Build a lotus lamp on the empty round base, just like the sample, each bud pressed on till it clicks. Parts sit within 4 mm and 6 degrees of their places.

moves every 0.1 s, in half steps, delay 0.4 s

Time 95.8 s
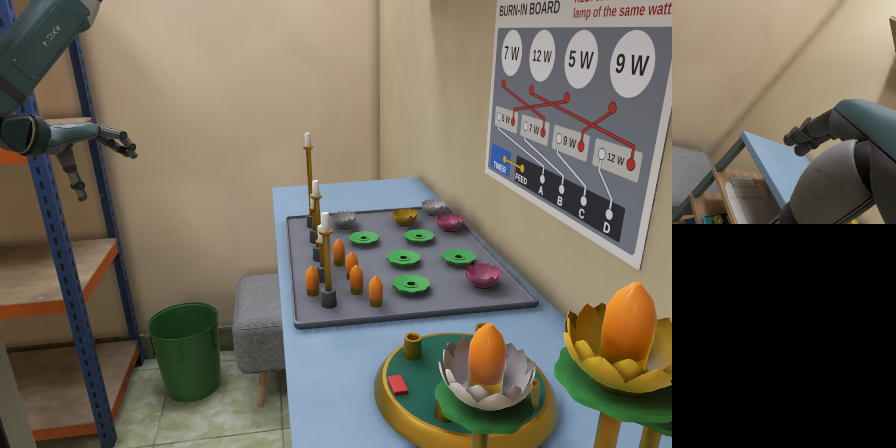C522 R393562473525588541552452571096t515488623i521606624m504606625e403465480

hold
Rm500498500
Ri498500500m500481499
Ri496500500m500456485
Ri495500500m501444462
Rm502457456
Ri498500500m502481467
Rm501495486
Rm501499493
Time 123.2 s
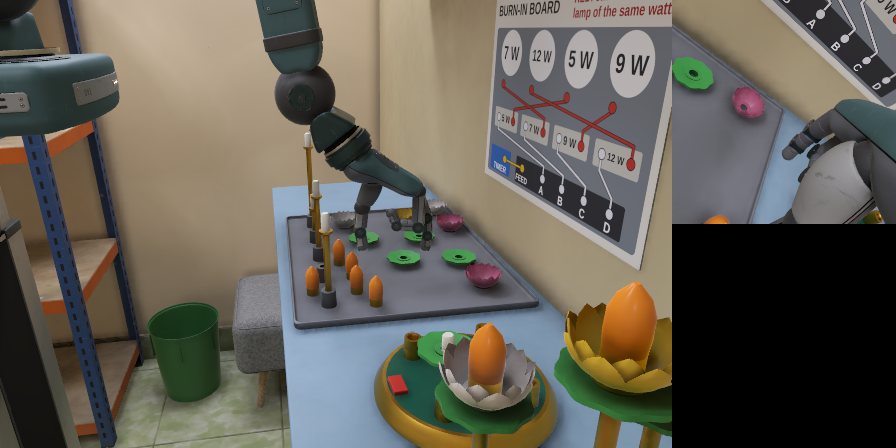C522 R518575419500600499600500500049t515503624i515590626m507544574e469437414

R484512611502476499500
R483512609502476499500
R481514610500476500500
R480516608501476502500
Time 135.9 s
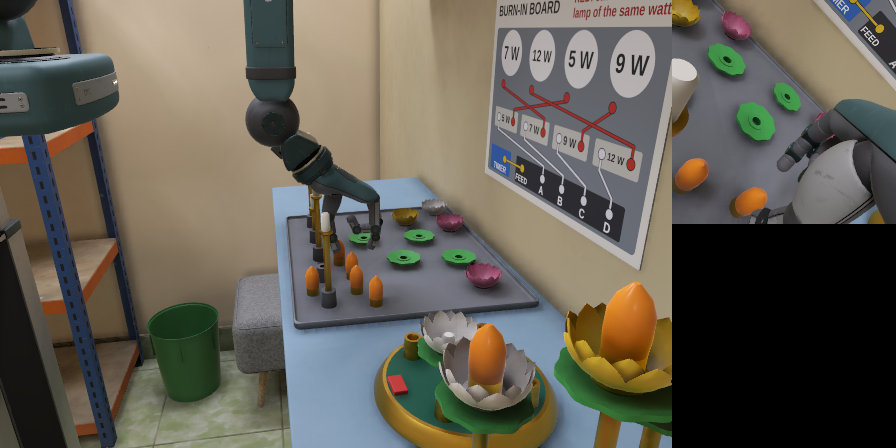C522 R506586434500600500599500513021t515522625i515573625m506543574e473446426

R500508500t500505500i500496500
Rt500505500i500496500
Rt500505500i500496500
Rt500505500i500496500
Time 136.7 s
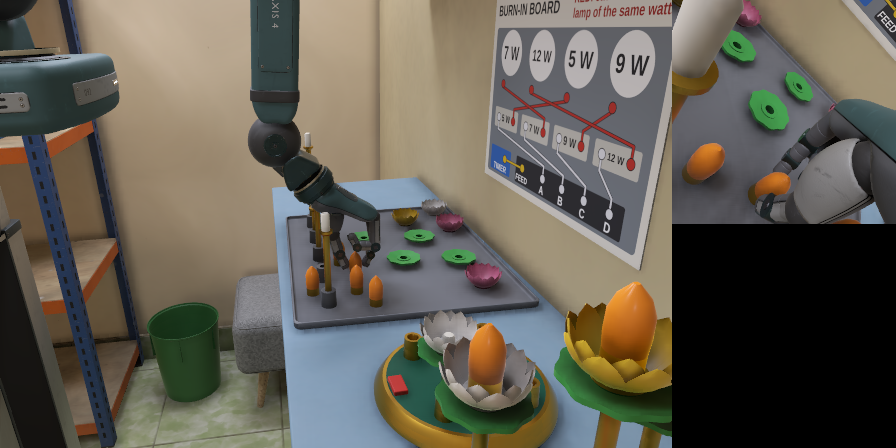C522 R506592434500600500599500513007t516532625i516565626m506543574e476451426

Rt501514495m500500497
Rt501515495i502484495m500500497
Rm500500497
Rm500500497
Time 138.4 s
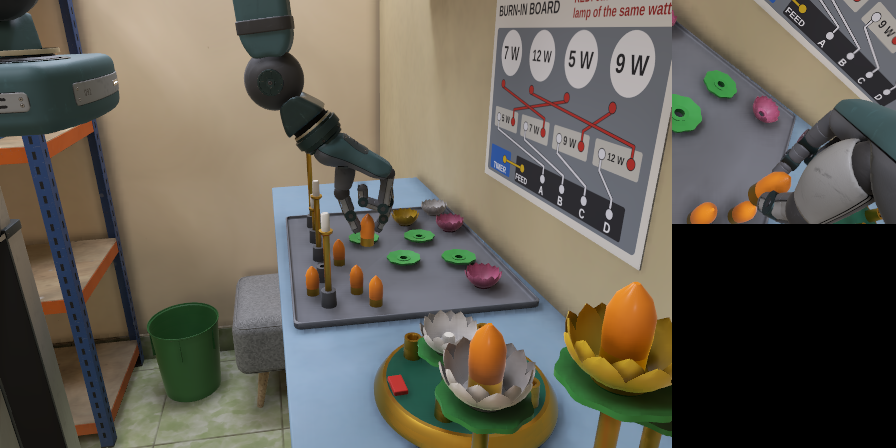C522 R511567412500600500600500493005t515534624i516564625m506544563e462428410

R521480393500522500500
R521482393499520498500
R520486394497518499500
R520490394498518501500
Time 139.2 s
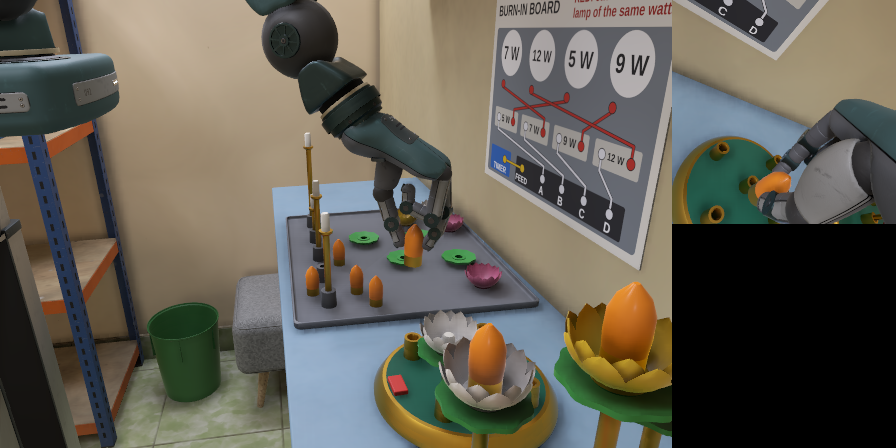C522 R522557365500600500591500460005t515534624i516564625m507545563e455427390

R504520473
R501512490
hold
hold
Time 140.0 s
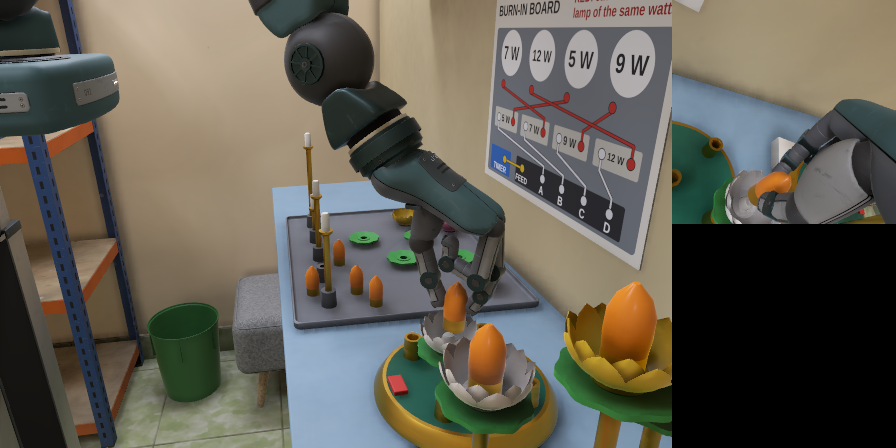C522 R526562347500600500587500451005t515534624i516564625m507545563e458434381

R500502500
R500506500
R498510501t503515496
R497512499
R497512499
R500510500
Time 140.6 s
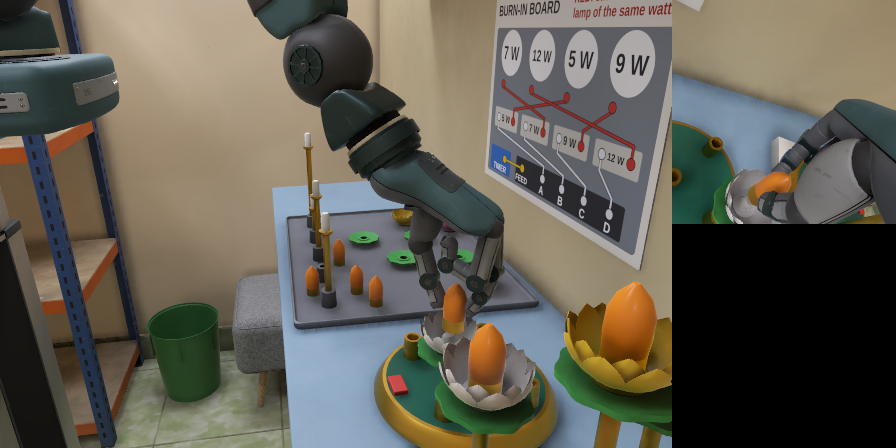C522 R526562348500600500587500451005t515534624i516564625m507545563e458435381

R500510500
R500512500
R500510500
R498510501
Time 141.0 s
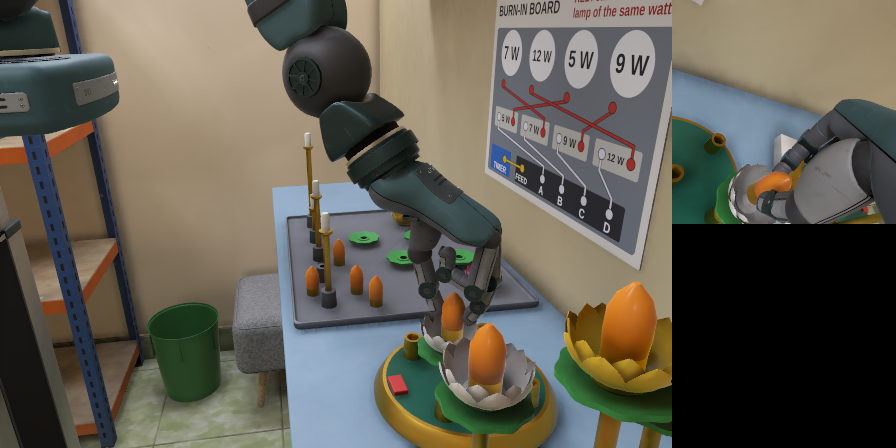C522 R525565347500600500587500451005t516534625i516564625m507545563e459436381

R498510501
R498512501
R498512501
R498512501
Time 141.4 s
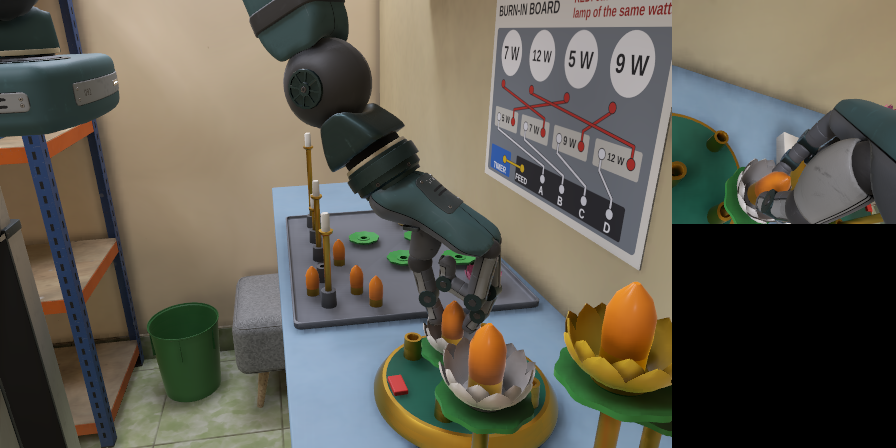C522 R525567347500600500587500451005t516534625i516564625m507545563e460438380

R500500500
hold
hold
hold
hold
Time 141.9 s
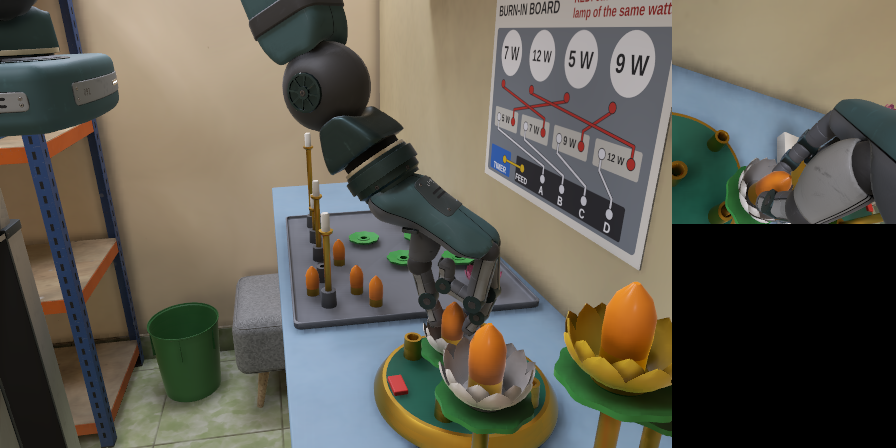C522 R525567348500600500587500451005t516534624i516564625m507545563e460438380

hold
Rt501508498i501492498
R498496501t500499500i500499500
R499478503t500498500i500502500
R498456508500498500500t500496500i500504500
R489448538500494500500t500492500i500506500m500499503
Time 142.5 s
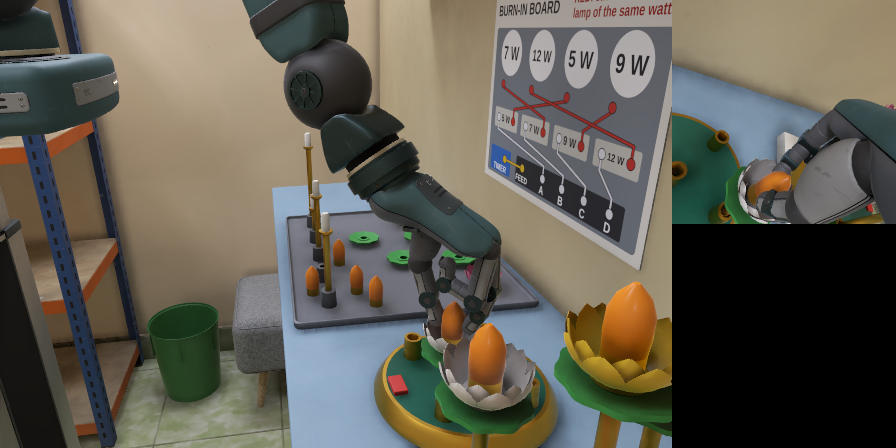C522 R525567348500600500587500451005t516534625i516564625m507545563e460438380

R479452571500490500500i500506500m500500506
R475464590500486500500t499495500i499501500m500500506
R473474601500482500500m500500506
R473482608501482502500m500500505
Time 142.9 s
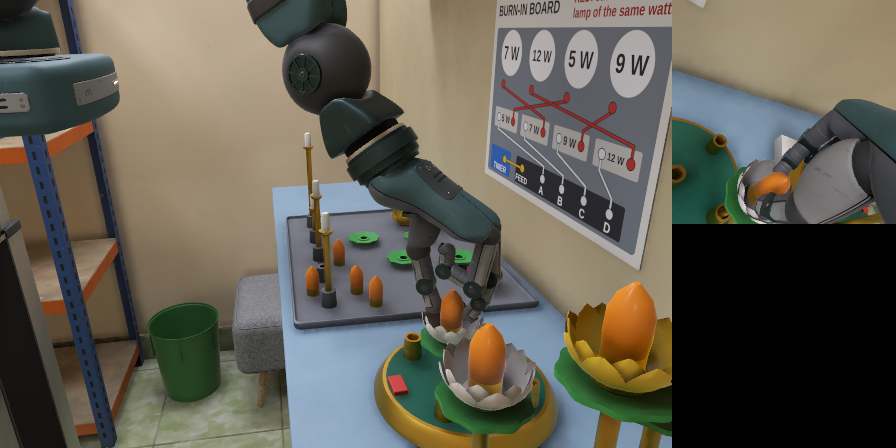C522 R524559351500600500588500452012t516529625i516568625m507544563e457431384

R473486608501480502500m500500502
R474490610501478502500i500499500m500500502
R472494611501478502500m500500502
R470496612503478501500
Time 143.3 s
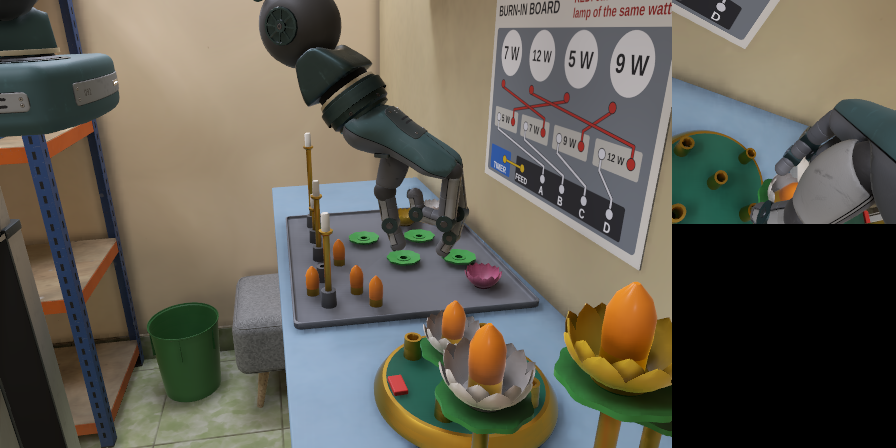C522 R518553372500600500593500463017t515524625i515570626m507544571e452422394

R471498614502476499500
R473500613500474500500
R473502613501472502500
R473504616501472502500
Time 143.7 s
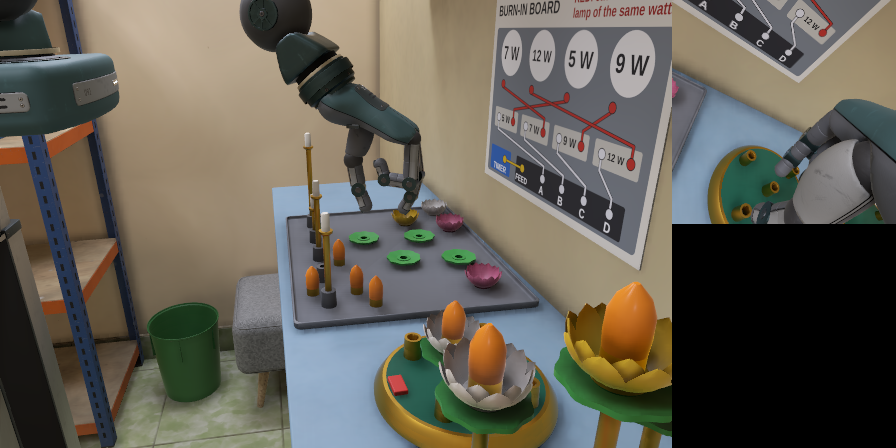C522 R511551395500600500598500479017t515524625i515569626m507544573e449417405

R471508617503472501500
R470510615502470499500
R471512614502470499500
R471516614501470502500
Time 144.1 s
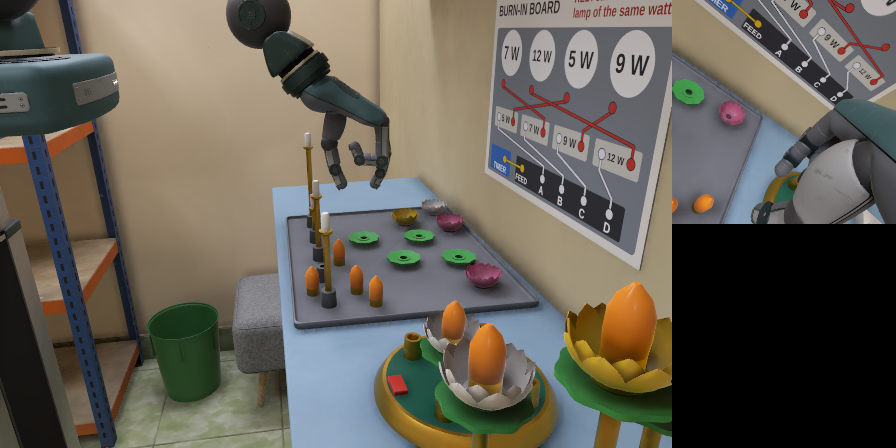C522 R505551415500600499600500497017t515524625i515569626m507544574e448415415

R470520615501470502500
R470526615503470501500
R470532612502472499500
R472542604503472501500
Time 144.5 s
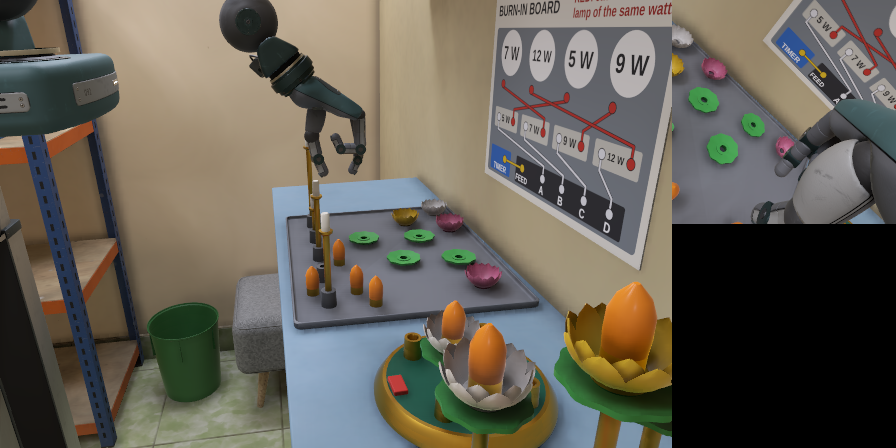C522 R498554441500600499597500522017t515524625i515569626m507544574e448416427

R474552596501476502500
R481556570501482502500
R488554541502490499500
R493536519
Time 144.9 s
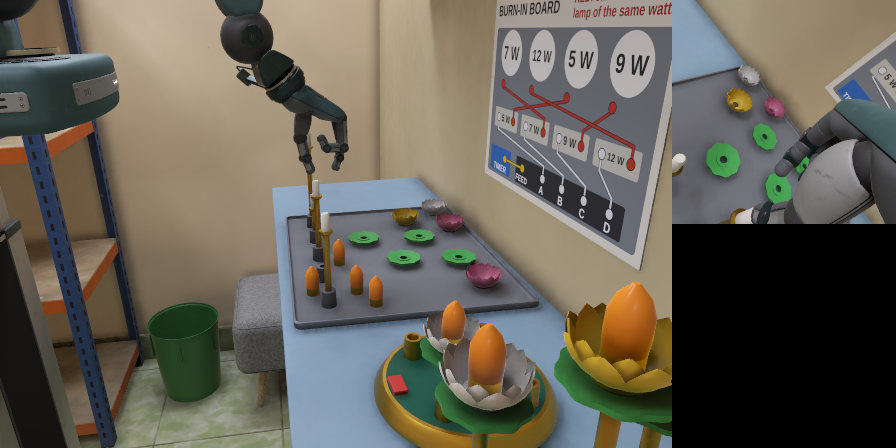C522 R493559461500600499591500541017t515524625i515569626m507544574e451422440

R495518508
hold
hold
hold
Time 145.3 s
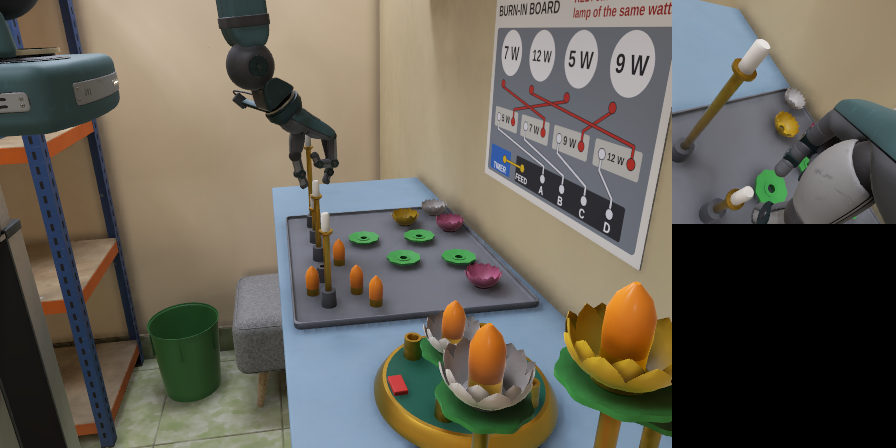C522 R489571473500600499586500551017t515524625i515569626m507544574e455431450

hold
R500510500t500507500i500494500
R501522502
R503528501i500494500
R500528500t500506500i501494500
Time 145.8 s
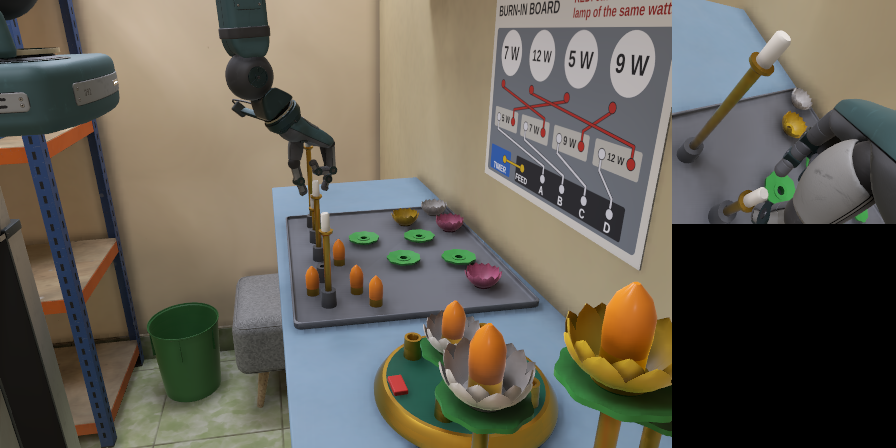C522 R489572474500600500586500551017t515524625i515569626m507544574e456432450

R499522498t500506500i501494500
R500514500t500506500i501494500
R500508500t500506500i501494500
Rt500503499i500497499
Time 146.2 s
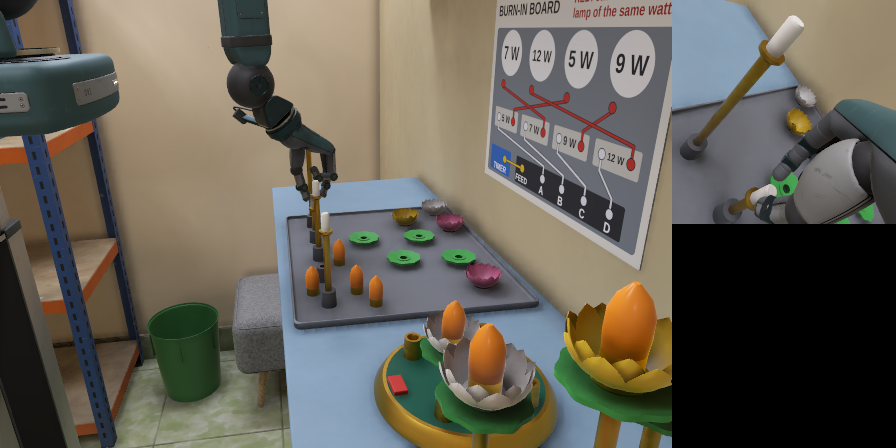C522 R489578474500600500586500551006t515531625i515562626m507544574e459437452

Rt501507497i501493497m500500499
Rt501511496i501490496m500500497
Rt501511496i502489496
Rt501511496m500500497
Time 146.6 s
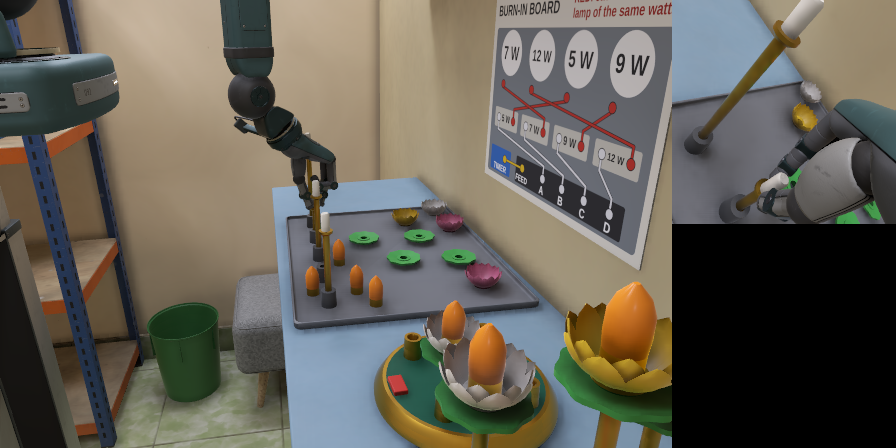C522 R489579474500600500586500551001t515535625i516558627m507544574e460439453

Rm500500497
Rm500500497
R500496500m500500497
R500476500
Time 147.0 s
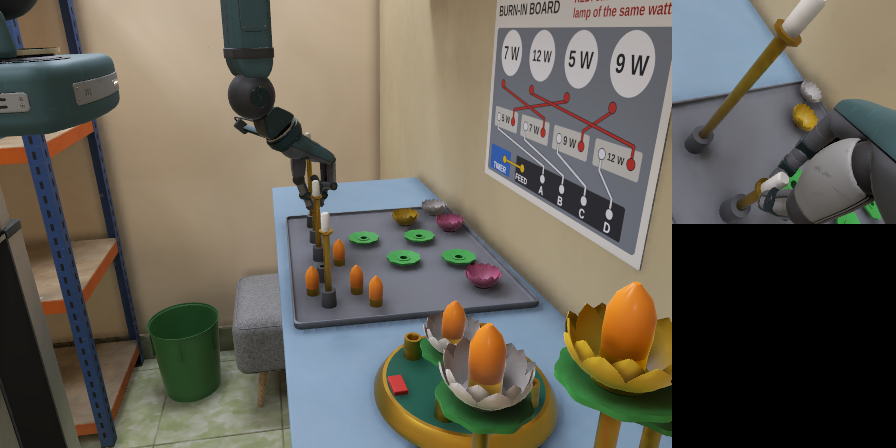C522 R489580474500600500586500551000t515536624i516557625m507544571e460439453

R502456499m500500497
R508450495500502500500
R521452489500506500500
R536454467500512500500m500500497
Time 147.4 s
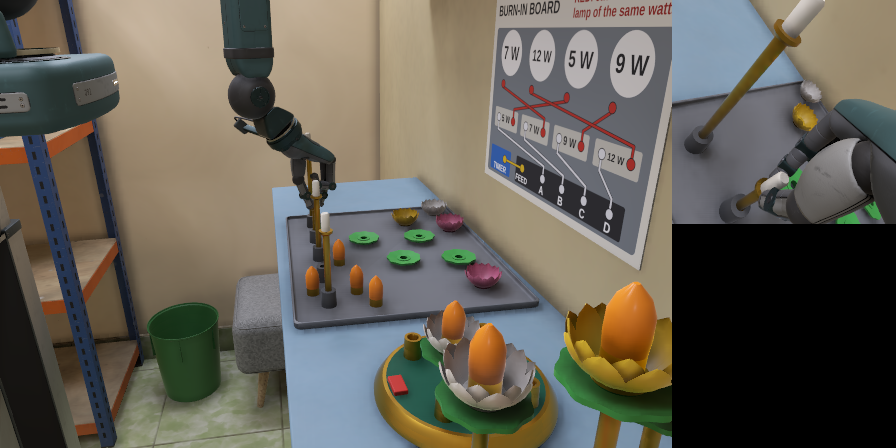C522 R489579474500600500586500551000t515536624i516557625m507544568e459437452

R545454440498518501500
R545462418498524501500
R543472408500526500500
R538482401500526500500
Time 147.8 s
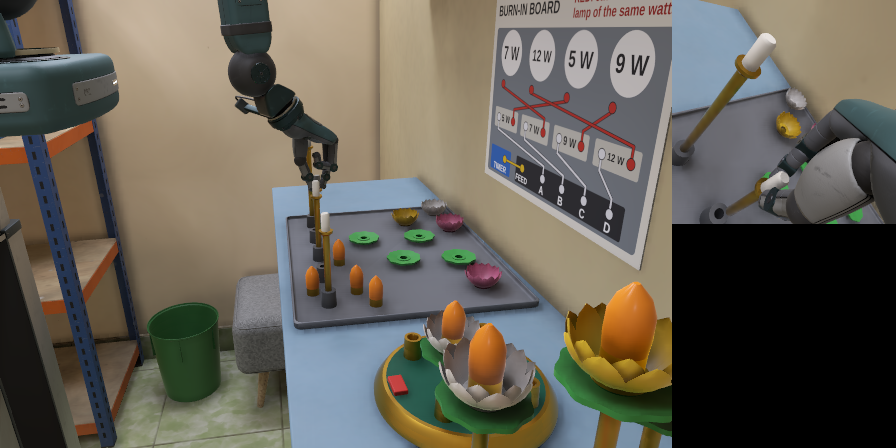C522 R494567471500600500589500546000t515536624i516557625m507544565e454428446

R534488399500526500500
R532492396500526500500
R531496394499526498500
R528498393499526498500
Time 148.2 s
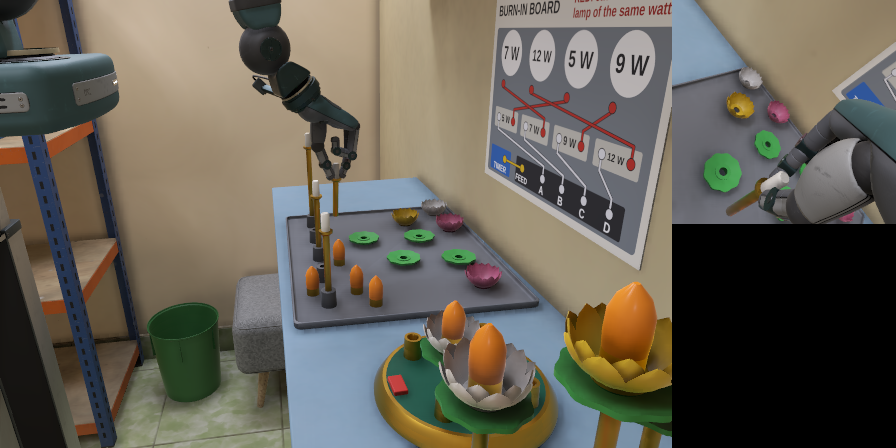C522 R502561455500600500595500531000t515536624i516557625m507544563e454423433

R526500393498526501500
R525502391498526501500
R525504391499526498500
R523506392499524498500
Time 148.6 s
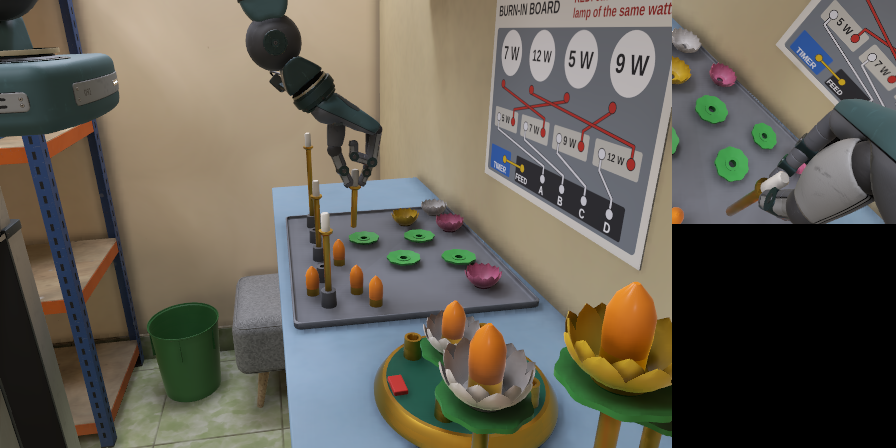C522 R509559434500600501599500512000t515536624i516557625m507544563e456422422

R520508392498524501500
R520510392498524501500
R520512392499522498500
R518516395499520498500
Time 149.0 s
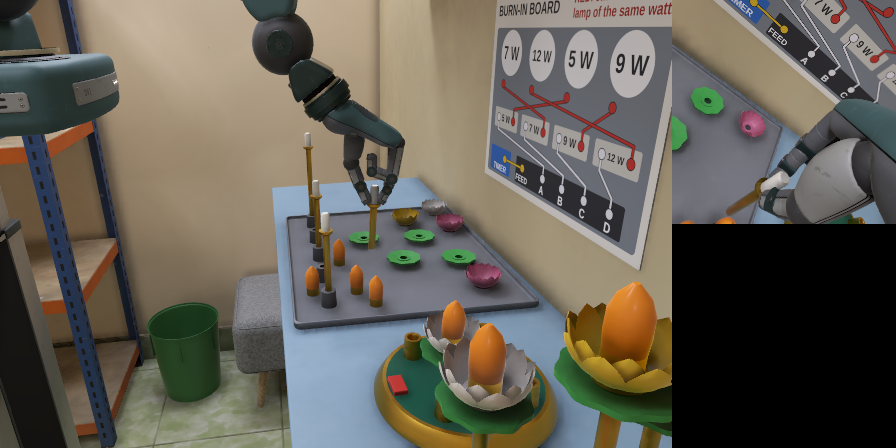C522 R514560411500600501600500492000t515536624i516557625m507544563e458424410

R516518399499520498500
R513520417500516500500
R508520440498510501500
R503514467
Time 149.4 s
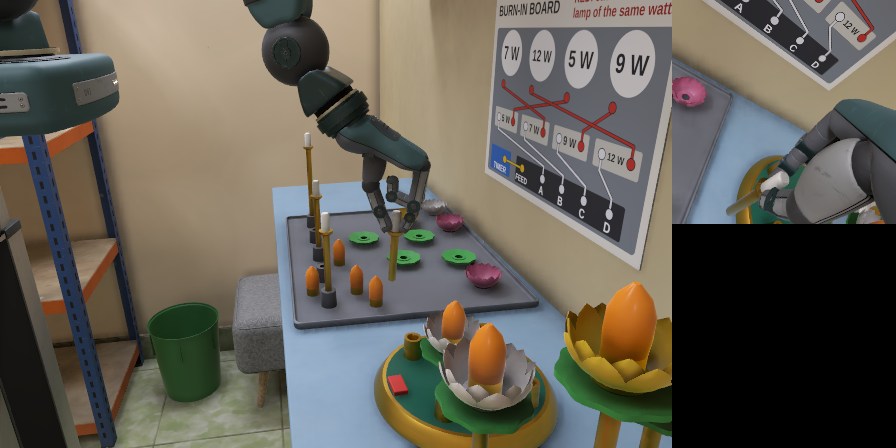C522 R519562389500600500597500475000t515536624i516557625m507544563e459428399

R500510488499502498500
hold
hold
Rt502510497m500501500
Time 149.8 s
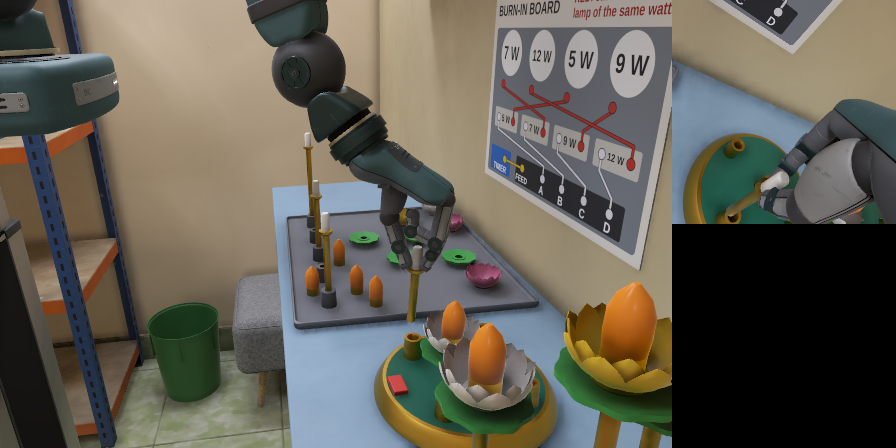C522 R522566374499600500594501465000t515536624i516557625m507544563e461433392

hold
hold
R500506500
R500510500
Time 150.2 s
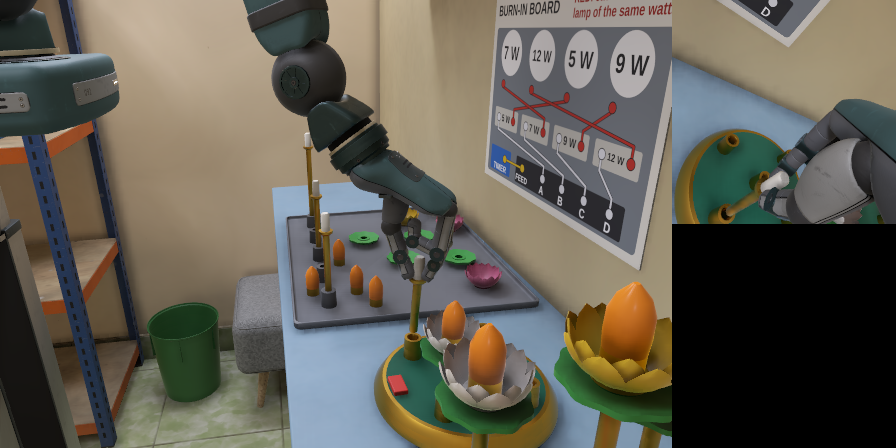C522 R522567373500600500594500465000t515536624i516557625m507544563e462433392

R502510499
R500510500
R498510501
R498510501
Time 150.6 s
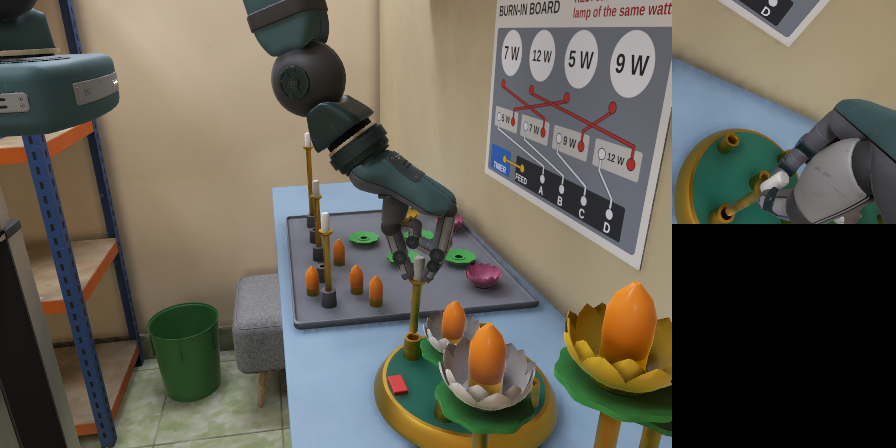C522 R522568373500600500594500465000t516536624i516557625m507545563e462434391

R497512499
R497512499
R497510499
R497510499
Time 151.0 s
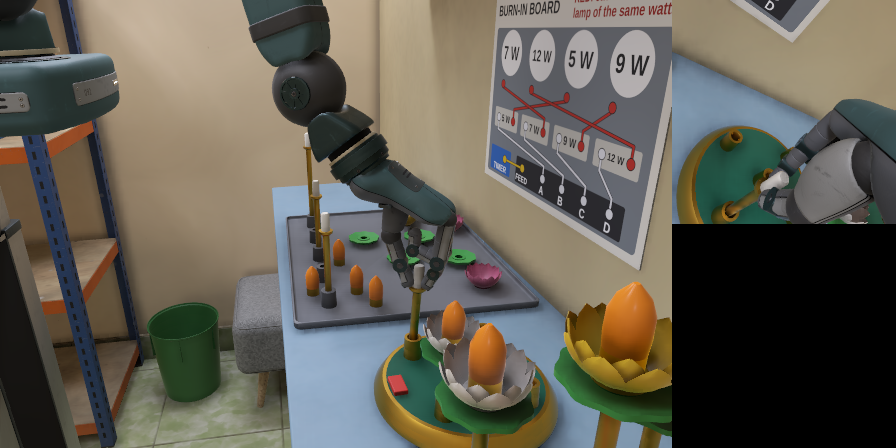C522 R521570373500600500594500465000t516536624i516557625m507545563e463436391

R497510499
R497512499
R497512499
R497510499
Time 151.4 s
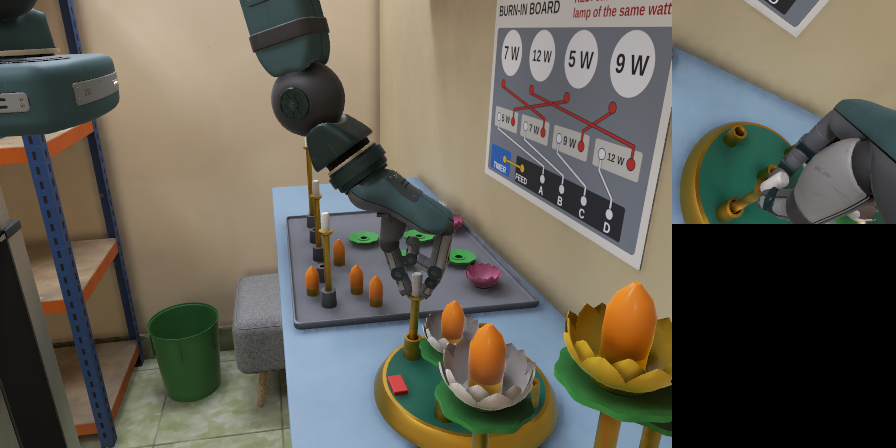C522 R521573373500600500594500465000t516536624i516557625m507545563e464438390

R499506498
hold
hold
R500500500t501509498i501491497
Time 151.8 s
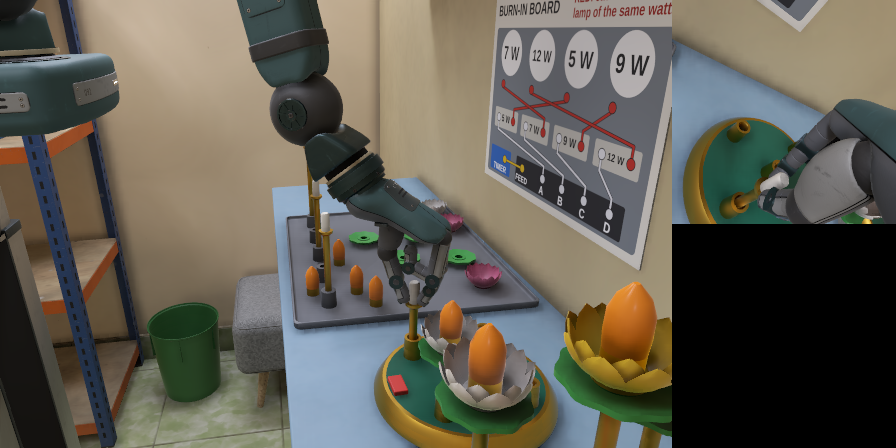C522 R520575373500600500594500465000t516536624i516557625m507545563e466439390

Rt500504499i500496499
R500498500t500499500i500501500
R500494500t500497500i500503500
R500482500t500496500i500505500
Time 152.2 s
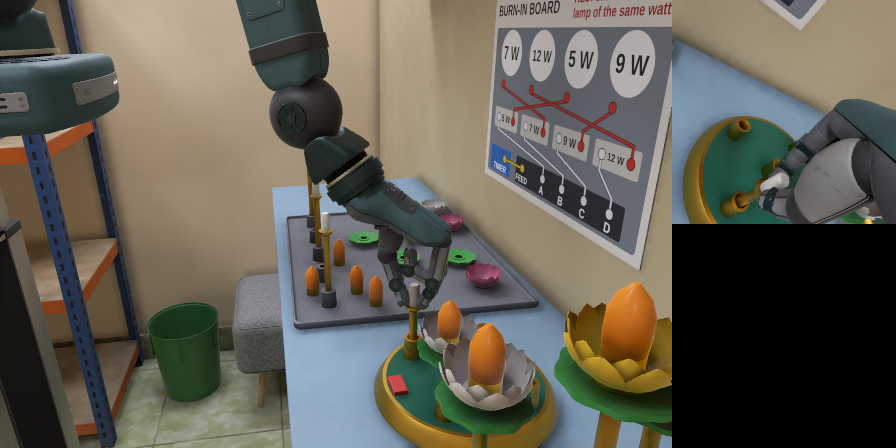C522 R520575373500600500594500465000t516536624i516557625m507545563e465439390

R499470503t500486500i499515500m500498503
R501476521500496500500t500476500i499525500m500499504
R505490540500492500500t500472500i500528500m500499508
R509506566500486500500i500520500m499499507
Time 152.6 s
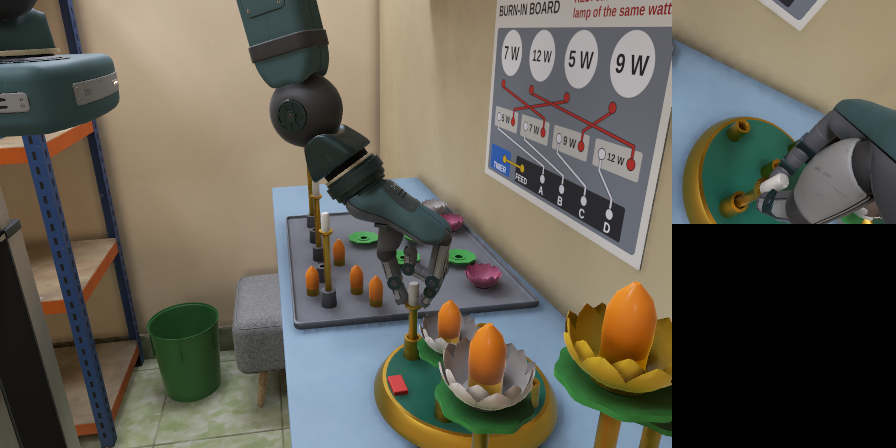C522 R521574373500600500594500465004t516533625i516560625m507545563e465438390

R511516586500482500500m499500506
R511522598501480502500m500500504
R512524602501478502500
R512526602500478500500m500500501
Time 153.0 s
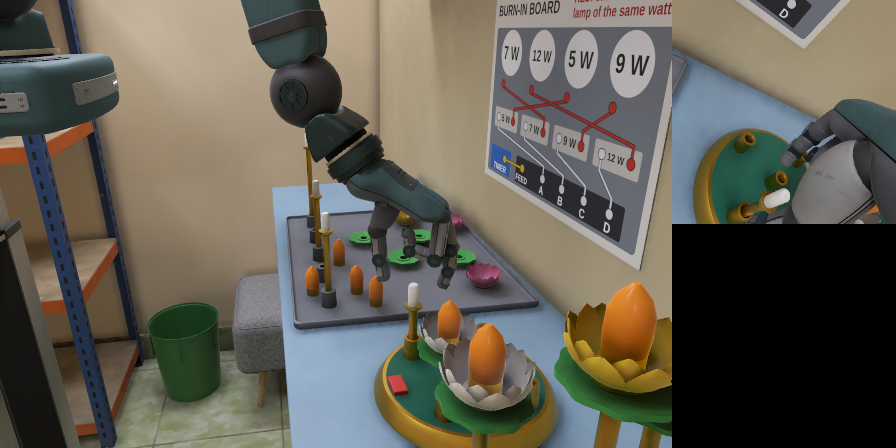C522 R521571381500600500596500471045t515506625i515589626m507543570e465435395

R512528602500478500500
R513528604502478499500
R513528604502478499500
R512528602500478500500
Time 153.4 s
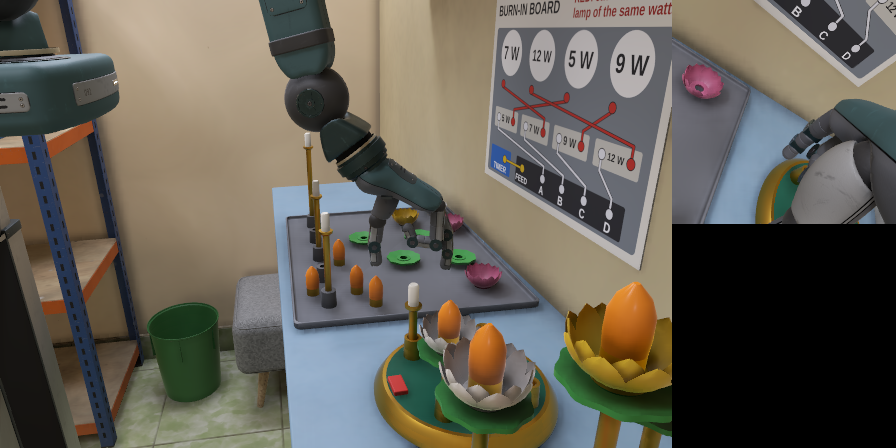C522 R523576402499600500599501487050t515502625i515592626m507543574e469439406

R512530602500478500500
R510532601502480499500
R509532594502482499500
R507530577500484500500
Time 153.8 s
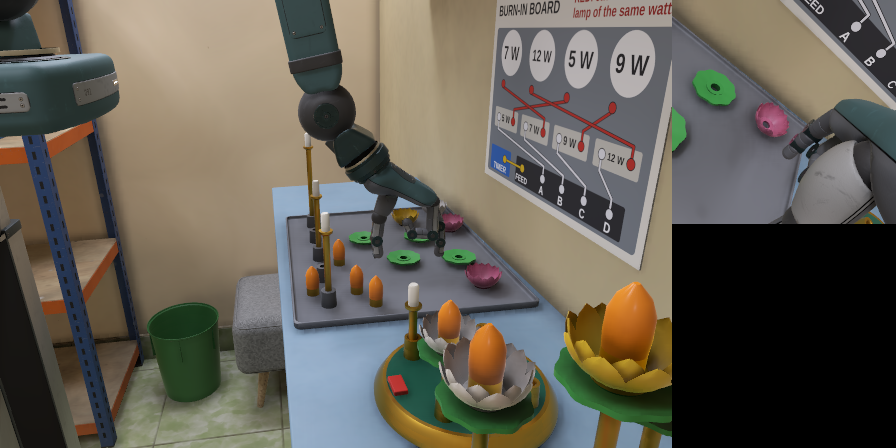C522 R526584426499600500600501506050t515502625i515592626m506543574e473445418

R504528557500488500500
R501520531
R500510512
R499504503
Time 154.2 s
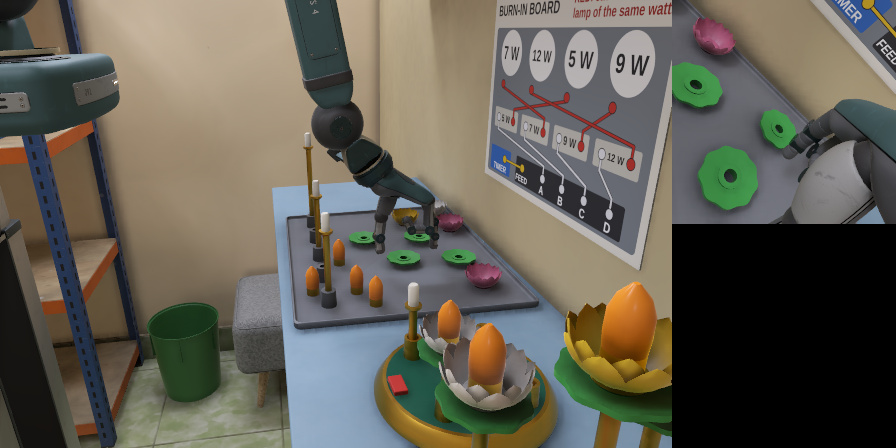C522 R528590443499600500598501518050t515502625i515592626m506543574e475453430

hold
hold
R498506501t500504500i500497500
R498512501
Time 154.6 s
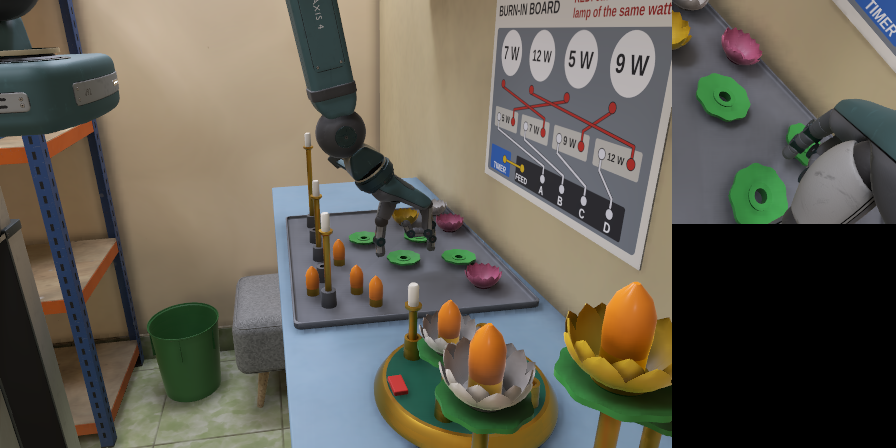C522 R528593447499600500598501520050t515502625i515592626m506543574e476456432

R500514500
R500516500t500503500i500497500
R500514500t500503500i500497500
R500508500t500503500
R500504500t500503500i500497500
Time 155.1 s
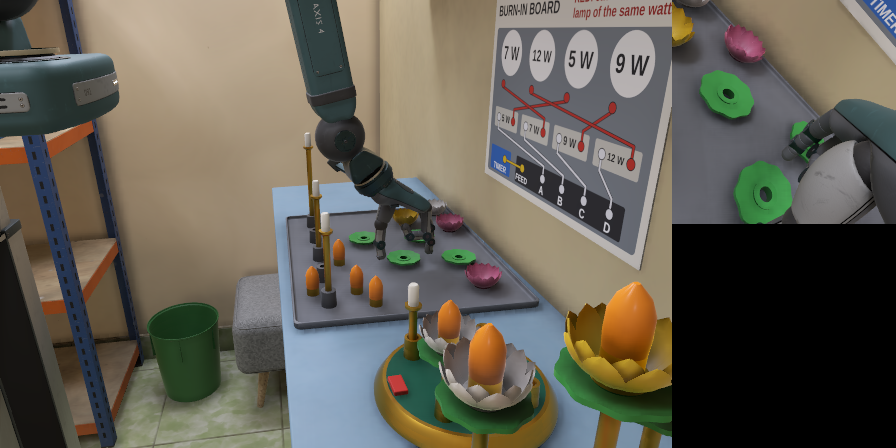C522 R528595447499600500598501520045t516506625i515589626m506543574e477457432

Rt500503500i500497500
Rt500503500i500496500
R499502498t500503500
Rt500503500i500496500
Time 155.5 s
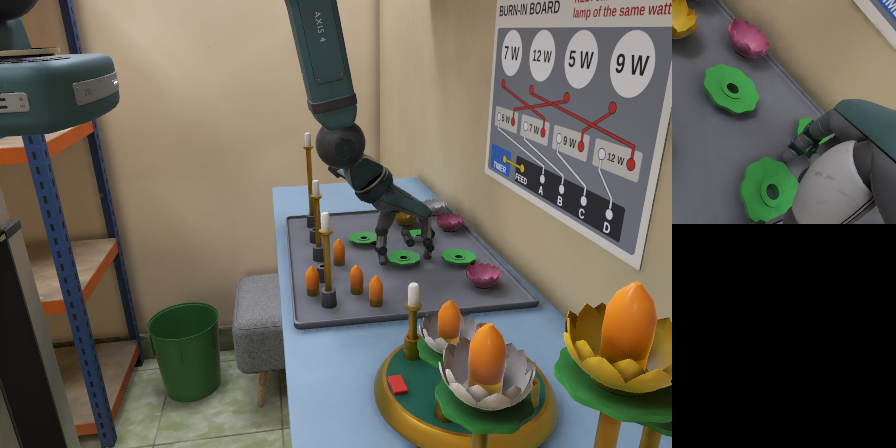C522 R528597447500600500598500520041t516508625i515587626m506543574e477459432

Rt499503500i500496500
Rt499503500i500496500
Rt500503500i500496500
Rt500503500i500495500
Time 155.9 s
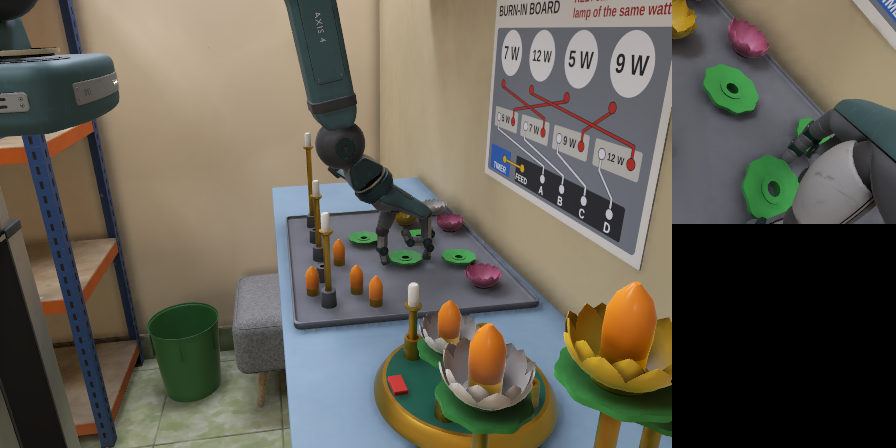C522 R528597447500600500598500520037t516511625i515585626m506543574e477459432

Rt500498500
Rt500501500i500498500
Rt500505499i500496499m500500498
R499500498m500500497
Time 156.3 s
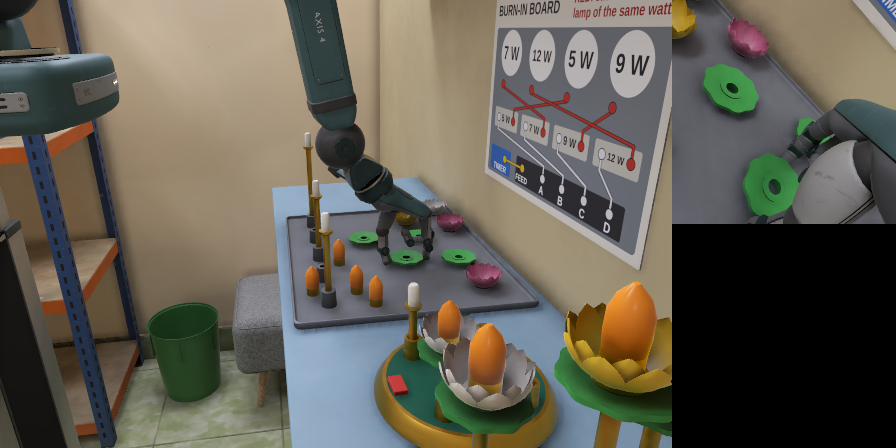C522 R528597447500600500598500520034t515513625i515582626m506543574e477459432

R499486491500502500500t500506500i501495500m500500497
R499470479500504500500t500505500i501494500m500500497
R496460453500510500500m500500497
R493458426500516500500m500500497
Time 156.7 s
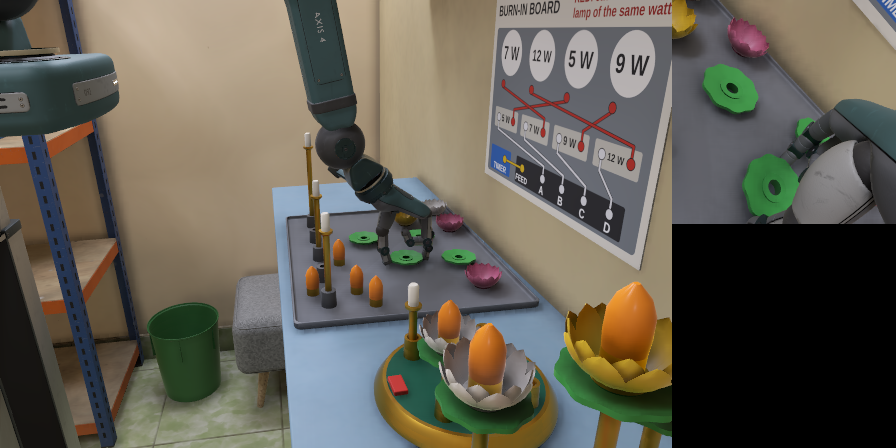C522 R528597447500600500598500520033t515514624i515581625m506543572e477459432

R492456407500520500500
R491456398498522501500m500501498
R490456397498522501500
R489458395498522501500
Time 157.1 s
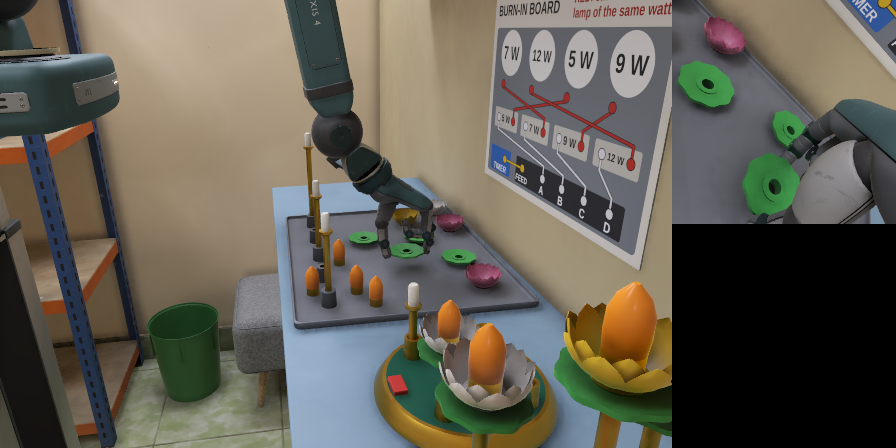C522 R527588435500600501599500511033t515514625i515581625m506543568e476452426

R489460395498522501500
R490460392500524500500
R490460389500524500500
R490462392498522501500
